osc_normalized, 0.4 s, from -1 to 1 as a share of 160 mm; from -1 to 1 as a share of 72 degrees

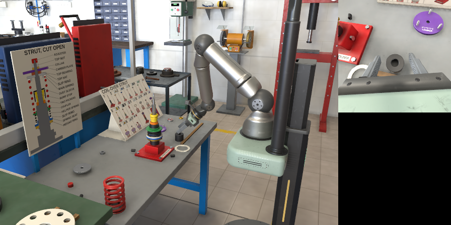R 496 -110 791, 68 21 -70, 29 -96 0, 67. Base. Camera -172 1387 1483, 41 -84 -34, -90 -44 -1

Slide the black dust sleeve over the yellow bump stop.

[0.007, 0.008, -0.212, 0.000, 0.000, 0.000, -0.21, 0.000, 0.000, 0.000]
